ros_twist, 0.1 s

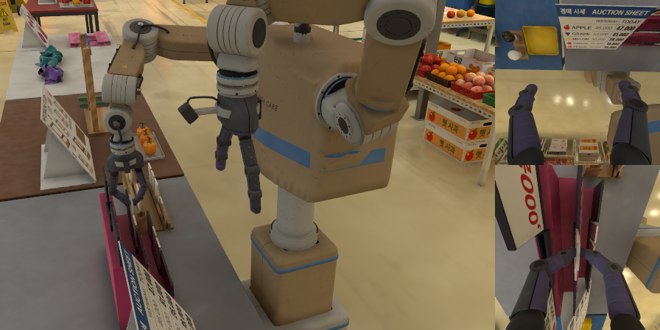R 399 -177 209, -4 0 -100, -100 6 4, 0, tips 0 -8 145, 0 8 146. L 312 355 510, 0 0 -100, 0 -100 0, 126, tips 0 75 146, 0 -74 147. Base. Camera 579 1021 888, -35 -83 -44, -92 39 2

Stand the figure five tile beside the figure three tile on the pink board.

right_twist: {linear: {x: 0.002, y: -0.003, z: -0.006}, angular: {x: 0.00, y: 0.00, z: 0.00}}
right_gripper: {position: 0.000}
right_thumb: {thumb_x: 0.000, thumb_y: 0.000, thumb_z: 0.000}
right_index: {index_x: 0.000, index_y: 0.000, index_z: 0.000}
left_twist: {linear: {x: 0.000, y: 0.000, z: 0.000}, angular: {x: 0.00, y: 0.00, z: 0.00}}
left_gripper: {position: 0.126}
left_thumb: {thumb_x: 0.000, thumb_y: 0.000, thumb_z: 0.000}
left_index: {index_x: 0.000, index_y: 0.000, index_z: 0.000}
cmd_vel: {linear: {x: 0.000, y: 0.000}, angular: {z: 0.00}}
